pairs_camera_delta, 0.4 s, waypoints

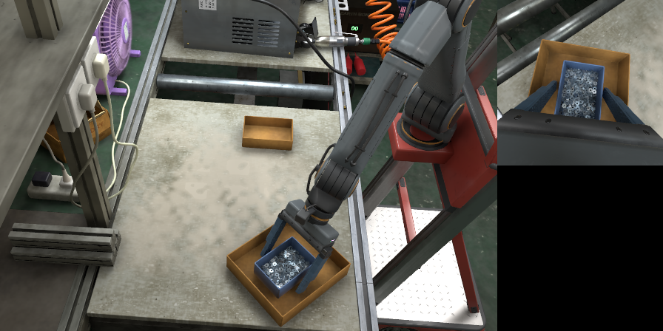R 84 250 1209, -39 81 44, -64 -58 50, 116. Camera 1834, 4 -68 -74

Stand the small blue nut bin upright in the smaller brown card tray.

position x=+1 y=-26 z=-27 rotation rx=+0.0 ry=+0.4 rz=+0.4 grip=+1
